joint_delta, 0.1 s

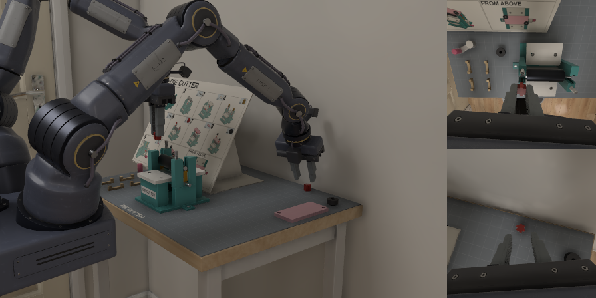R joints -10 56 -34 71 33 34 -46, 683 -262 49, 44 11 -89, 24 -97 0, 33. L joints -39 33 -2 98 -16 62 37, 392 -17 171, 0 -1 -100, -17 -98 1, 15. Torso joints 502. Base. Camera -352 -1029 422, 67 70 -23, 72 -69 1

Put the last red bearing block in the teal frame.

L497517489507502471539485 B500500500
